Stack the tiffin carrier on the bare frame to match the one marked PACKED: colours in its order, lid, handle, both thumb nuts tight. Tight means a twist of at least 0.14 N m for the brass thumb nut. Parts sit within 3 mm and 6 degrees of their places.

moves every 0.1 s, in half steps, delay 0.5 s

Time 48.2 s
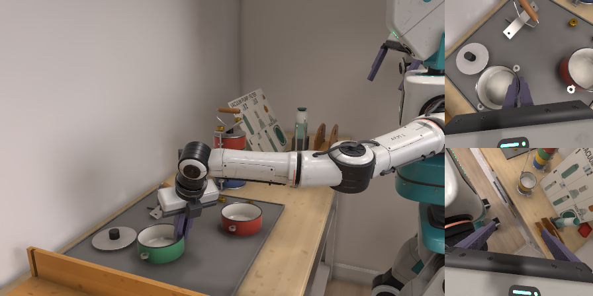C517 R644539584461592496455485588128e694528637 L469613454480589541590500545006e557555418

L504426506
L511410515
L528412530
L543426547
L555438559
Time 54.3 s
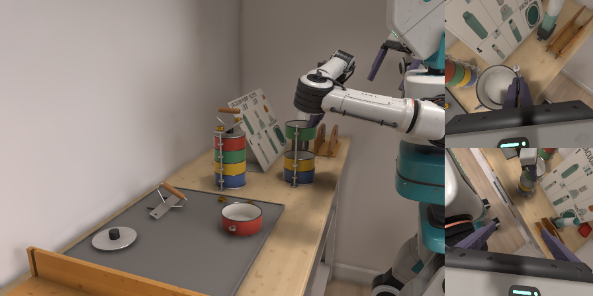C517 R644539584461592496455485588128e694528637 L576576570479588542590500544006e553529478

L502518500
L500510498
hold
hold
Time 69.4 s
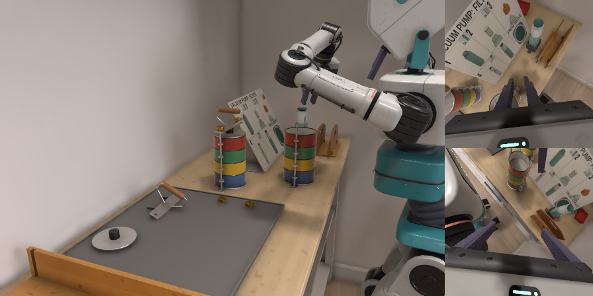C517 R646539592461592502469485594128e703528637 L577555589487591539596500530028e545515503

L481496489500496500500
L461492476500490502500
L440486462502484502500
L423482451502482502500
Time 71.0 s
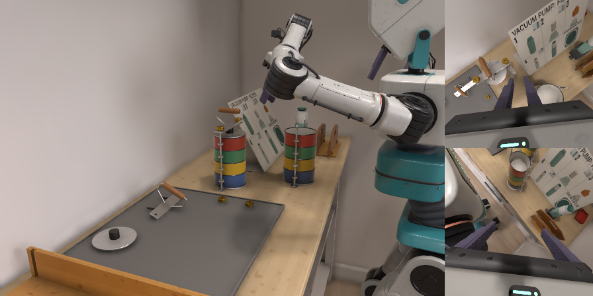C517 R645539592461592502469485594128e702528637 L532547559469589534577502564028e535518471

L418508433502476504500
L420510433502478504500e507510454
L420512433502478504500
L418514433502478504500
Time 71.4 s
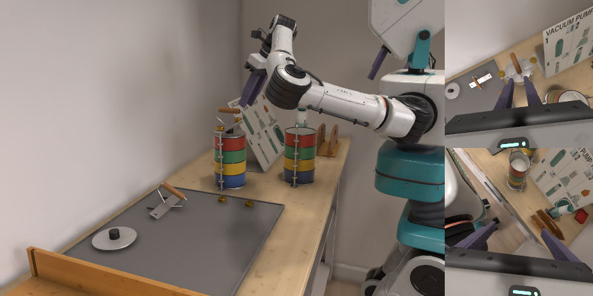C517 R646539592461592502469485594128e702528637 L511548543461587529564503577028e534522456

L420518431502478502500
L422518431502478502503
L422520431502480504500
L424526433502480504504
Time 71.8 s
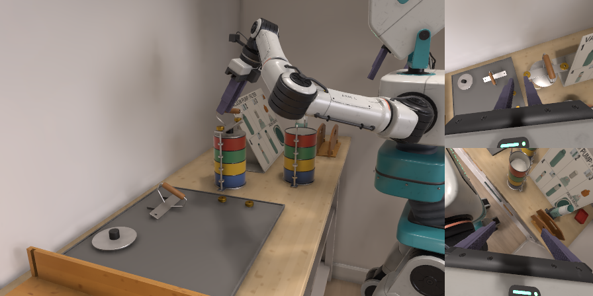C517 R646539592461592502469485594128e702528637 L493550528454586523549503587028e535525446

L426532432500480504500
L428534432502482504506
L430538432502484502500
L432540432502484502504
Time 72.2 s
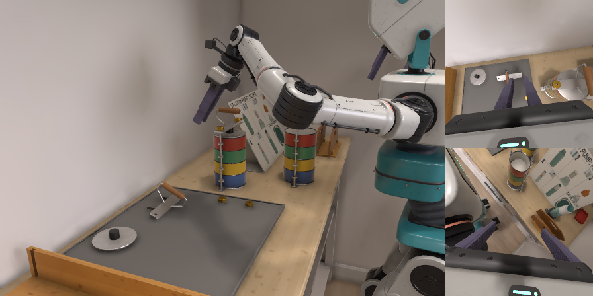C517 R646539592461592502469485594128e702528637 L475554513450585517535502594028e536529439

L434546434500484504500e505512486
L436550434500486504505e503512490
L440552434502488502500e503516490
L442556435502488502505
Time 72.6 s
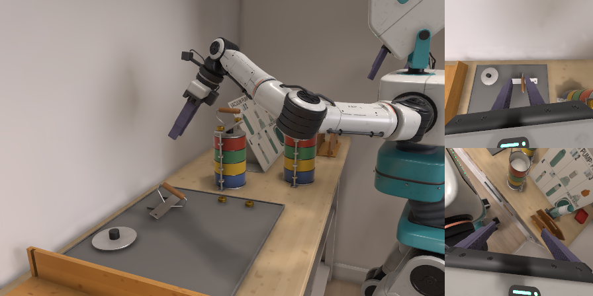C517 R646539592461592502469485594128e702528637 L459562497447584510521501598035e537534435

L442556435500488502500
L442558437500488502504
L443558441502490504500
L447562445502490504500
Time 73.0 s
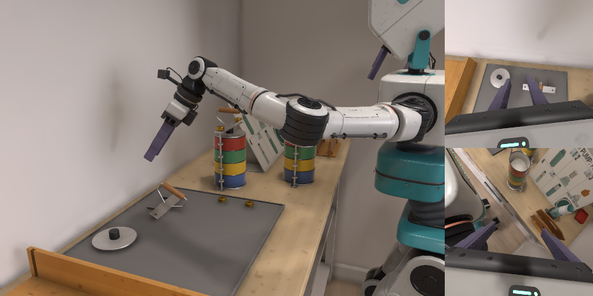C517 R646539592461592502469485594128e702528637 L446571485445583506512501599044e538536433

L458568458500492502500
L472570470500494502500
L485560485
L494544496
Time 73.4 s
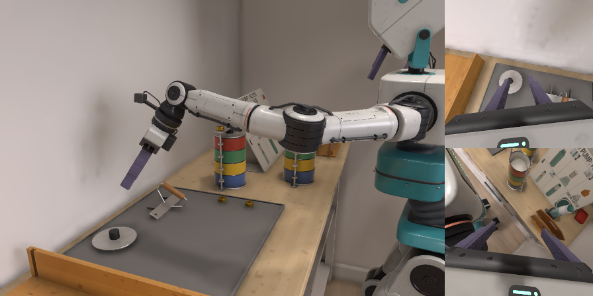C517 R645539592461592502469485594128e703528637 L432586468443582501502500600053e537541434

L500522502500500500500
hold
hold
hold
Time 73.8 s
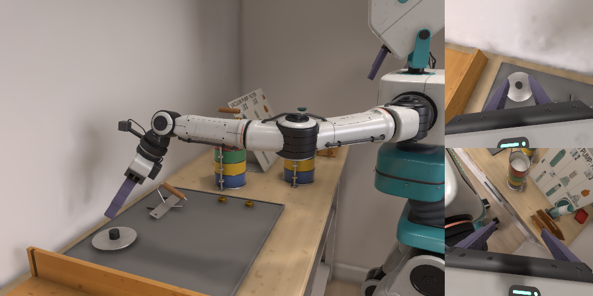C517 R645539592461592502469485594128e703528637 L425601461443582498497500600053e535546438

L500512498
L500528496
L500538496
L502538498
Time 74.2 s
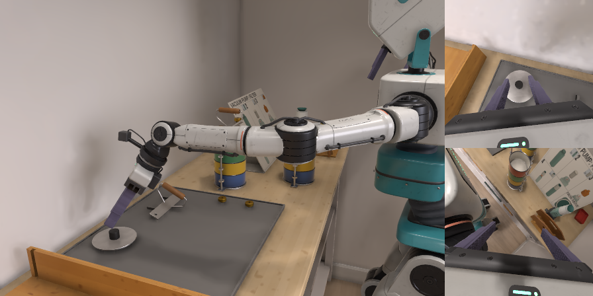C517 R646539592461592502469485594128e703528637 L425603461443582498497500600053e535547438

L502532498
L500526498
L500514500
hold
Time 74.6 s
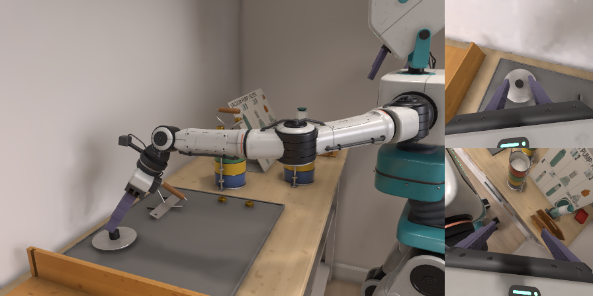C517 R646539592461592502469485594128e703528637 L425607460443582498497500600053e535548438

hold
L500500500500500500460
L500500500500500500460
L500500500500500500460
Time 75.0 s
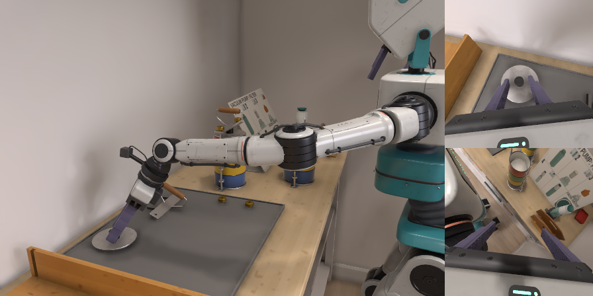C517 R645539592461592502469485594128e703528637 L425614460443582498497500600053e536551438

L500500500500500500461
hold
hold
hold
hold
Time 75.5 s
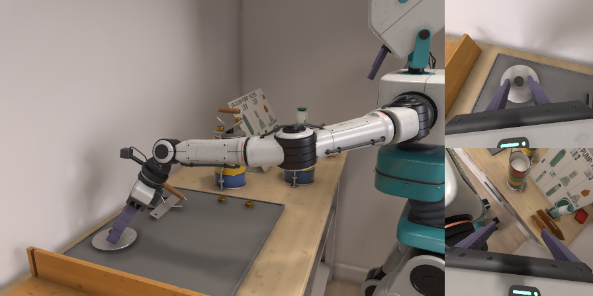C517 R645539592461592502469485594128e703528637 L425614460443582498497500600028e536551438

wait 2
L500478500
L502454502
L513430513500502500500
L527420526500506500500
L548430541500510500500
L565446558500514498500
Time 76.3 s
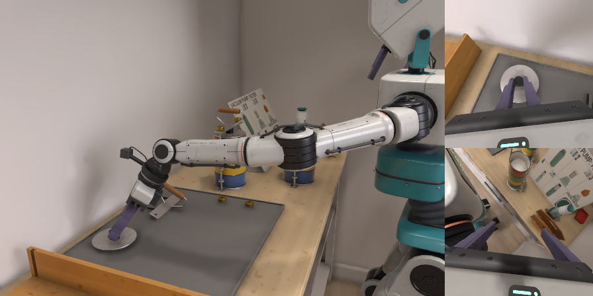C517 R645539592461592502469485594128e703528637 L425613460442582498497500600024e536551438

L570456564500514498500e516482465
L572458566500514498500e517482475
L574460566500516498500e513484479
L574460566502516498500
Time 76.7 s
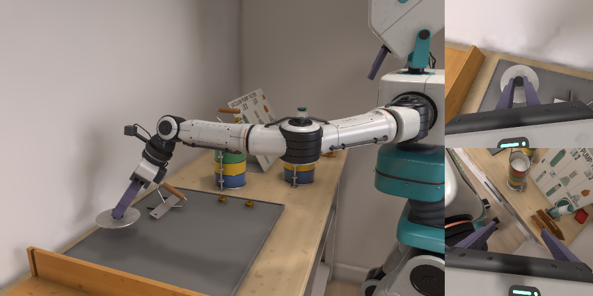C517 R645539592461592502469485594128e703528637 L432597466442582501502500600024e538545432

L576462565502516498500
L576462565500516500500
L578464565500516500500
L580466565500516498500
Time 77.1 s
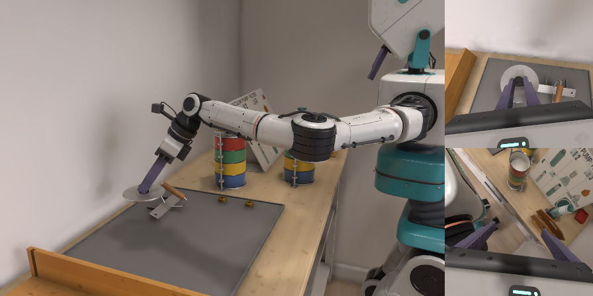C517 R646539592461592502469485594128e702528637 L447587480443582507513501599024e541542426

L581468563500518498500
L583468561500518498500
L585470561500516498500
L585470561500516498500
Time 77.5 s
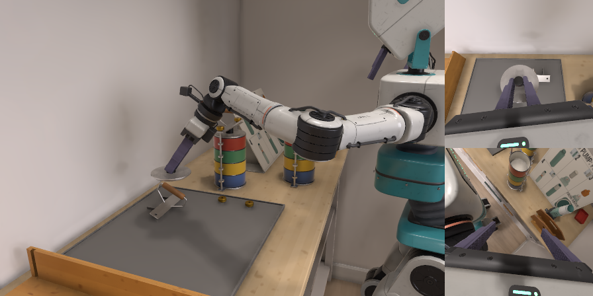C517 R645539592461592502469485594128e702528637 L462580492444582513523501597024e543540424

L585472559500516498500e491480518
L585472559502516500500
L585474559500516500500
L587476557500516498500
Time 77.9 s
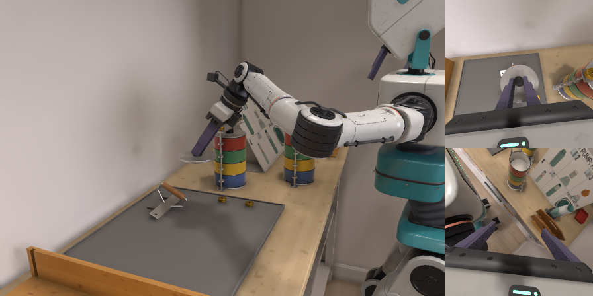C517 R645539592461592502469485594128e702528637 L482572507446582521536500593024e542538425

L587476557500516498500
L587478555500516500500
L589480555500516500500
L591484553500514498500e489466557
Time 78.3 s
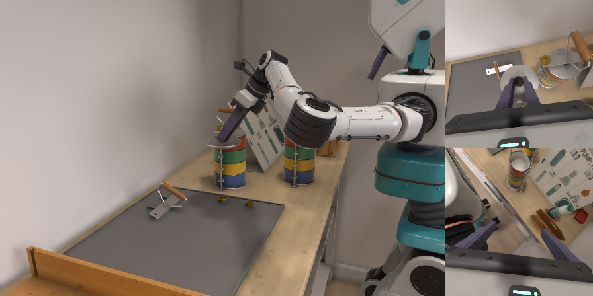C517 R646539592461592502469485594128e702528637 L499566519449582526546500589024e540535429

L591486553500514498500
L591486551500514500500
L591488551500514500500
L593490551502512498500
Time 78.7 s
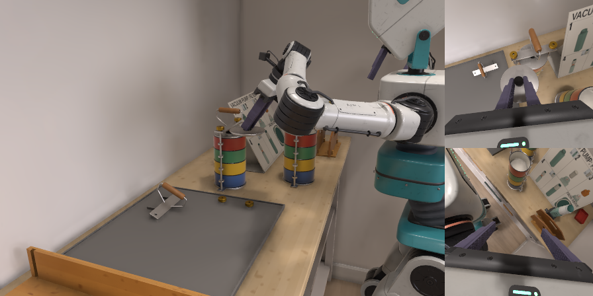C517 R645539592461592502469485594128e702528637 L518561531452582532556501583024e536531438

L593494549500512498500
L593496547500512500500
L589496547500512500500
L584498543502510498500e524468571
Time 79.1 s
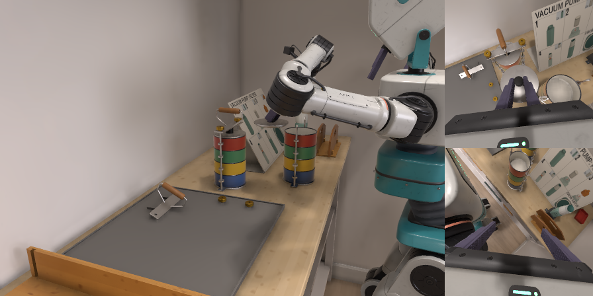C517 R645539592461592502469485594128e702528637 L539558543456582537565501576024e534524452

L564500532502508498500
L543500521
L522500509500502500500
hold
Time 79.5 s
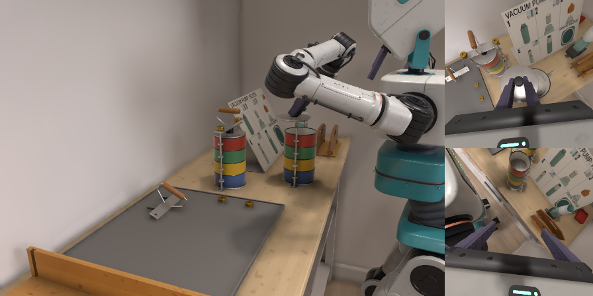C517 R645539592461592502469485594128e702528637 L559557554460582540571501570024e535517471

hold
hold
L484504505
L469510512
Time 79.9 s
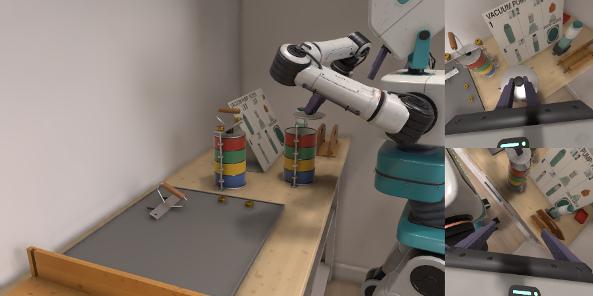C517 R646539592461592502469485594128e702528637 L572557560462582542574500567024e540511485

L465520512
L471530508500500502500
L486538505
L498542502
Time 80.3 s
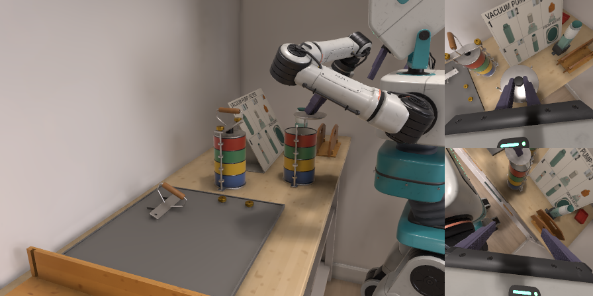C517 R646539592461592502469485594128e702528637 L571557561462582543575500567024e539512484

L500536500
L500526498
L500520500
L502516500
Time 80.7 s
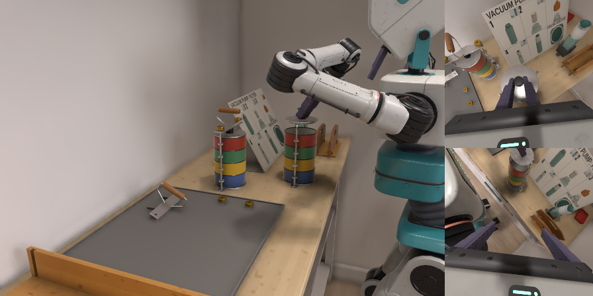C517 R645539592461592502469485594128e702528637 L565563563461582542575501567024e537515483

L502510500
hold
L500502498498500500500
hold
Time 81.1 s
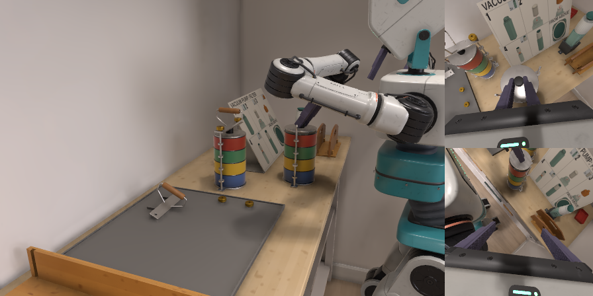C517 R645539592461592502469485594128e702528637 L565570563461582542574501567024e536519483

L500502500498500500517
hold
hold
hold
hold
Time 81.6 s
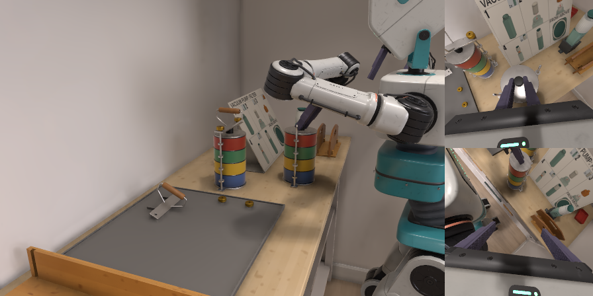C517 R646539592461592502469485594128e702528637 L565571563461582543574500567024e536521483

hold
L500478500
L498450500
L498424500
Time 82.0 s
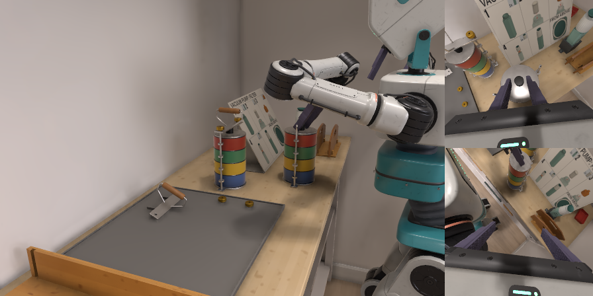C517 R646539592461592502469485594128e702528637 L565572563462582542574501567041e536521484

L494410498
L469416488502496502500
L437432478502492504500
L414456469504490504500
L402474464504488504500
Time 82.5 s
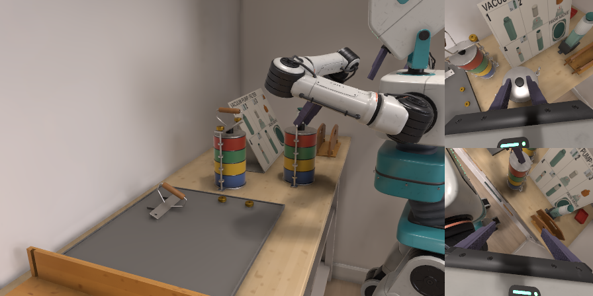C517 R645539592461592502469485594128e702528637 L565566563462582542574501567041e536518483

L398486462504486506500e488518429
L398492460504486506500e492520431
L398500456504486506500e494526436
L400508454504486504500e496532438
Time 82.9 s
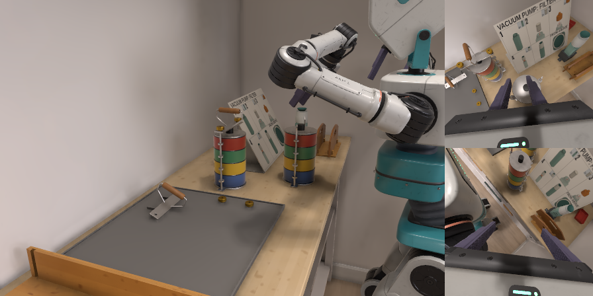C517 R646539592461592502469485594128e702528637 L556547559459581541572501569041e537513473

L402516454504488504500e499534440
L405522452504488506500e503532442
L407524451504486506500
L407526451504486506500
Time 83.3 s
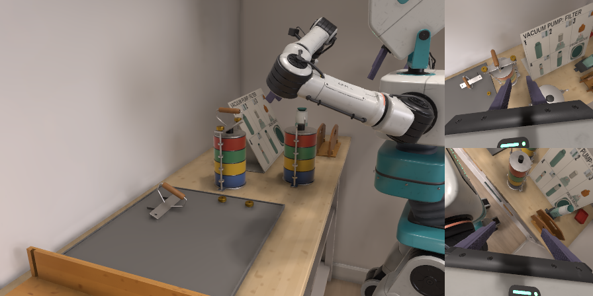C517 R646539592461592502469485594128e702528637 L533544550452578539565501576041e535518458

L409530453502488506500
L411534451502488504500
L413540451504488504500
L415544449504490504503
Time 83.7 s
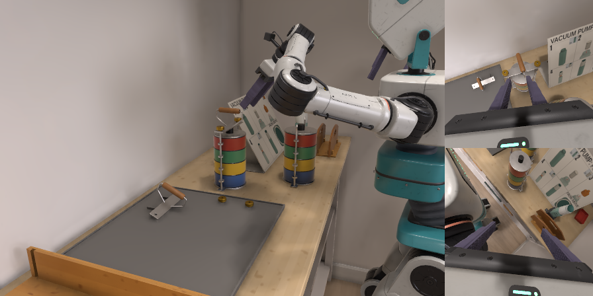C517 R645539592461592502469485594128e702528637 L512548540446576536557501582041e535526445

L419550449502492504500
L423554451502492504500
L427560452504492504500
L431564452502492504500e513516475
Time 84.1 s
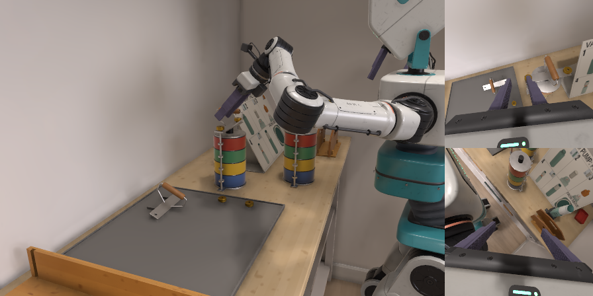C517 R646539592461592502469485594128e702528637 L491555529440573532549501587041e537533435

L435566452502492502500
L438568458502494502500
L452576465502496502500
L467578476
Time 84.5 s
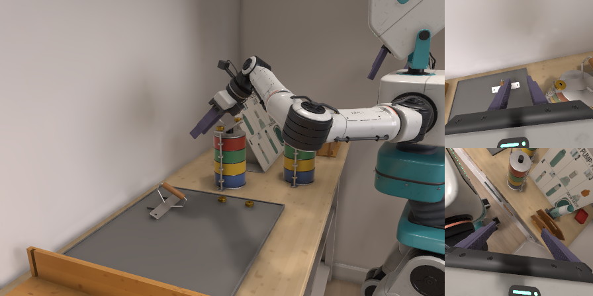C517 R646539592461592502469485594128e702528637 L473567518436571530543501590044e540539428

L483564487500498502500
L494546496
L500524500
hold
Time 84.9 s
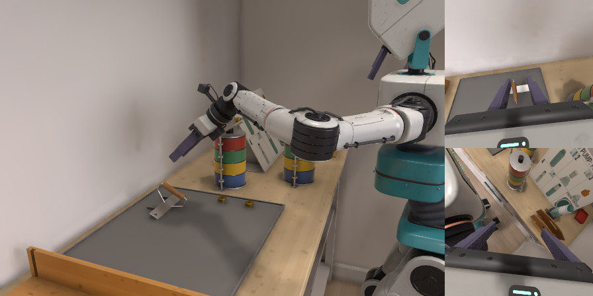C517 R646539592461592502469485594128e702528637 L459583508434570527538500592044e542543424

hold
hold
L502512498
L502528498
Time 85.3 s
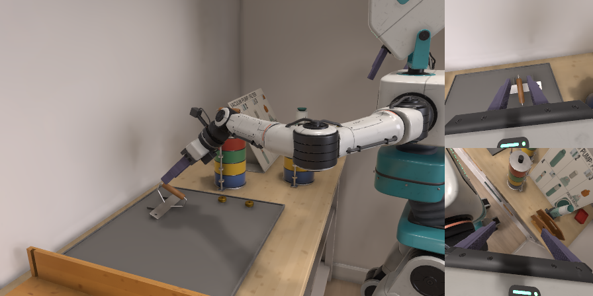C517 R645539592461592502469485594128e702528637 L456595505433569527538501593044e542546424

L502538498
L502538500
L500534500
L500528500
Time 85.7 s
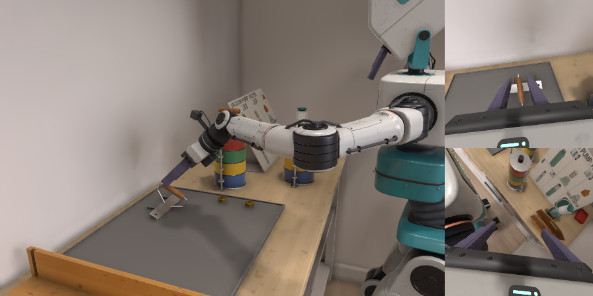C517 R646539592461592502469485594128e702528637 L456596505433569527537501593044e542547424

L500516498
hold
hold
L500500500502500500460
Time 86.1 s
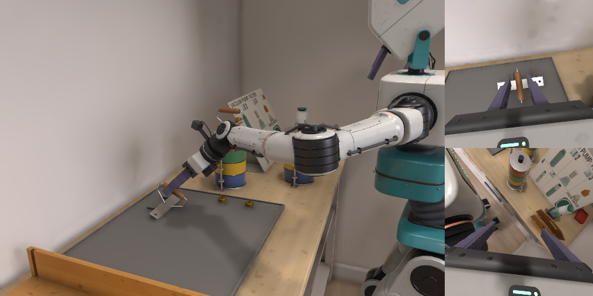C517 R646539592461592502469485594128e702528637 L456604505433569527537501593044e542549424

L500500500502500500460
L500500500500500500460
hold
L500500500500500500468
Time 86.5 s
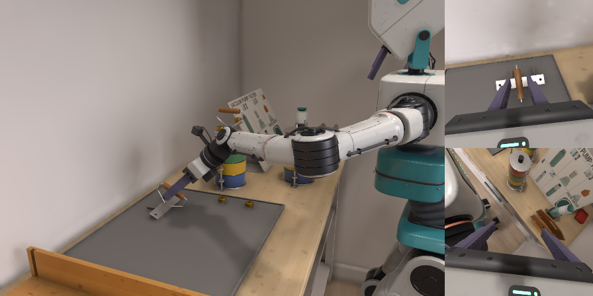C517 R646539592461592502469485594128e702528637 L457606505433569527537501593044e542549424

L500500500
hold
hold
hold
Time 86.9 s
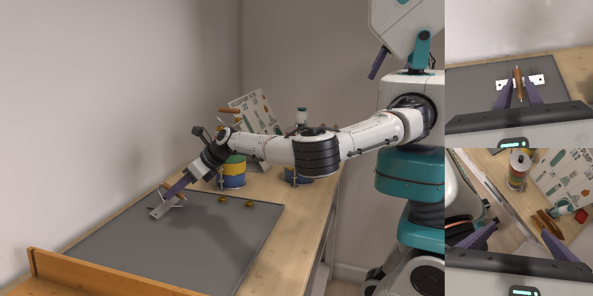C517 R646539592461592502469485594128e702528637 L457606505433569527537500593017e543550424

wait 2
L500476500
L500450500
L500420500e498474500
L502402502500500500500e498468500
L506394506
L513396511500500498500
L529402520498500496500
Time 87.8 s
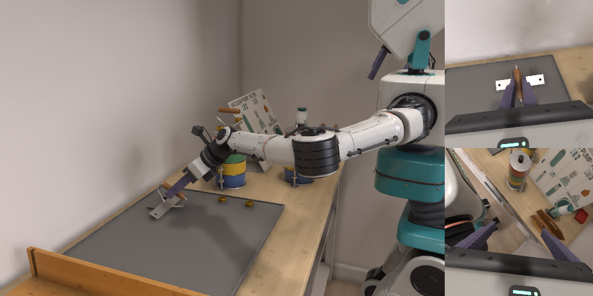C517 R645539592461592502469485594128e702528637 L457605505433569527537500593017e543549424

L544408529496500494500
L552412535496500494500
L554414537496500494500
L554416537498500494500e486458539
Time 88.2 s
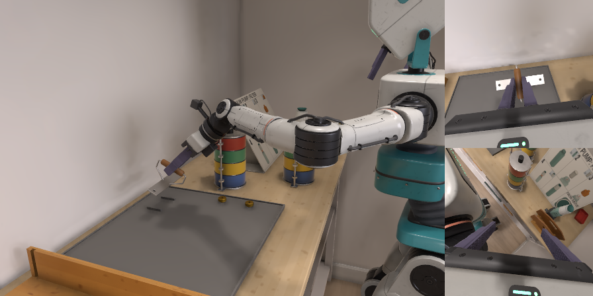C517 R645539592461592502469485594128e702528637 L457582506433569527537500593017e542542424

L556418535498500492500e490454537
L562422538496500492500
L566426540496500492500
L572434542496502492500
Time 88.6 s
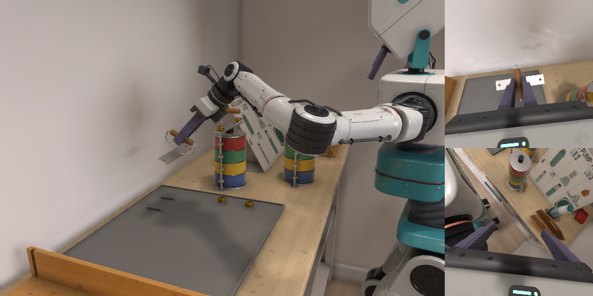C517 R645539592461592502469485594128e702528637 L466564511436572526537500593017e540537429

L580444545497502490500
L586452545495500490500
L589462547495500490500e513438549
L593472547495502490500e526426536
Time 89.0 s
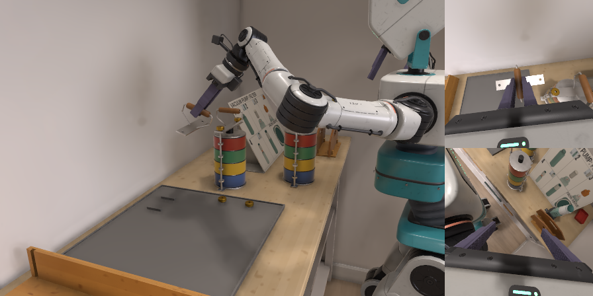C517 R645539592461592502469485594128e702528637 L479546519440576524538500593017e537528438

L596478546495502488500e532424534
L598484546497500488500e536428536
L598488546497500488500e534442542
L600494546495502488500e534448544
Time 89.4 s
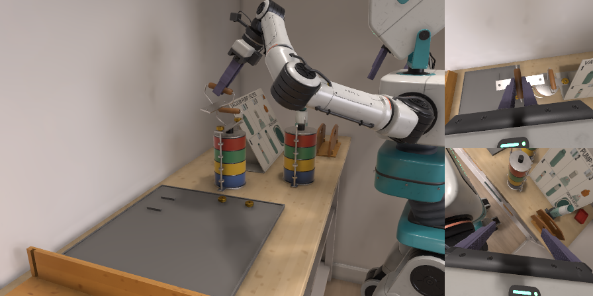C517 R645539592461592502469485594128e702528637 L496533529446581522538500592017e536518450

L600498544495502488500e531456548
L602502542497500490500e527468550
L602508540497500490500e534468544
L600516538496502492500e538466540
